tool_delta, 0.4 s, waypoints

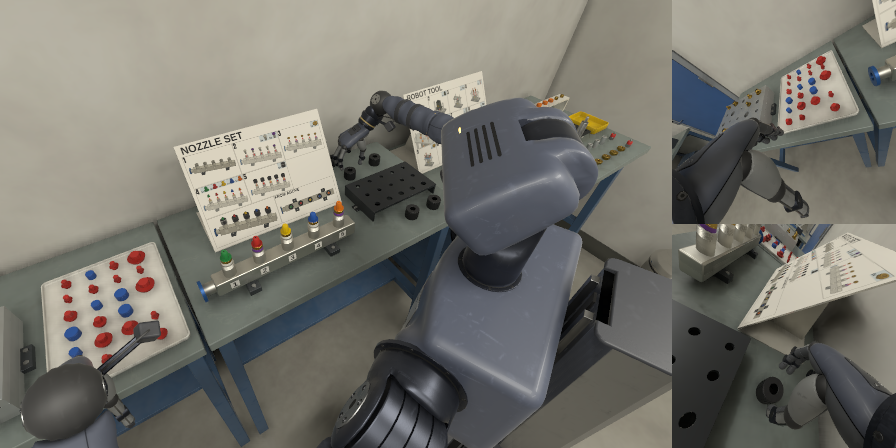R 56 702 1014, 0 100 0, -93 0 -37, 56, tips 15 11 124, 23 82 126, 6 82 125, -10 40 66, -21 39 59. L -360 593 208, 0 100 0, 83 0 -56, 96, tips 15 12 123, 21 -106 124, 4 -106 125, -13 -107 122, -28 -104 102. Base. Camera 761, 1 70 71, 100 -1 0

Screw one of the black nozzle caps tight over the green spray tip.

R499500502500500500499t500500500i500500500m500500500r500500500l501500499 L500500500 B500500500
